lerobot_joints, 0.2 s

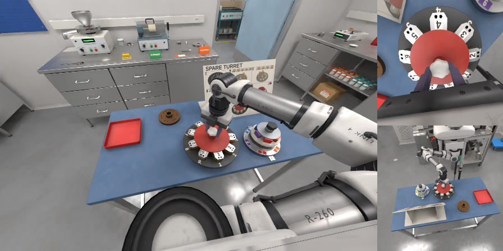R joints 93 108 -83 126 -70 85 79, 575 -168 114, -1 1 -100, -71 -71 0, 42. Torso joints 611. Base. Head -9 49. Camera 247 -12 550, 65 -10 -75, -15 -99 0
{"j1.pos": 92.6, "j2.pos": 108.4, "j3.pos": -83.1, "j4.pos": 126.0, "j5.pos": -70.4, "j6.pos": 84.7, "j7.pos": 78.7, "grip.pos": 39, "t1.pos": 610.9, "forward.pos": 0.0, "left.pos": 0.0, "turn_left.pos": 0.0, "pan.pos": -8.5, "tilt.pos": 48.7}

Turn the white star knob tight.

{"j1.pos": 92.2, "j2.pos": 108.9, "j3.pos": -83.3, "j4.pos": 125.7, "j5.pos": -70.5, "j6.pos": 84.4, "j7.pos": 108.2, "grip.pos": 28, "t1.pos": 609.8, "forward.pos": 0.1, "left.pos": -0.2, "turn_left.pos": 0.0, "pan.pos": -8.5, "tilt.pos": 48.7}
